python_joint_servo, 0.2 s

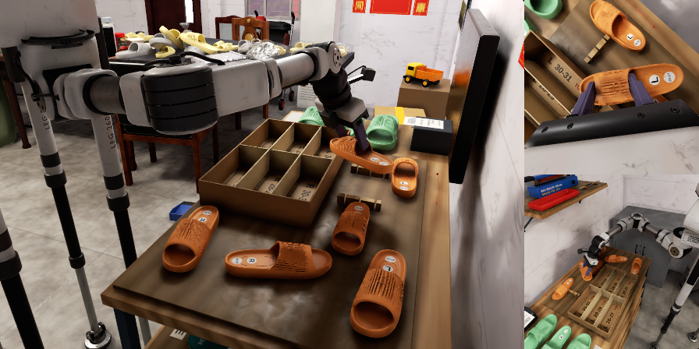R joints 17 99 -90 105 -95 61 27, 690 390 149, 23 44 -87, 90 -43 2, 56. Torso joints 612. Base. Camera 960 -475 513, -46 76 -46, 86 51 0
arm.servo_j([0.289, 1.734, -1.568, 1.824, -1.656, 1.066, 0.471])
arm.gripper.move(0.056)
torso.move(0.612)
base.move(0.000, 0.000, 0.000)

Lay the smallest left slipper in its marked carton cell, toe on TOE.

arm.servo_j([0.284, 1.686, -1.531, 1.831, -1.528, 1.070, 0.137])
arm.gripper.move(0.048)
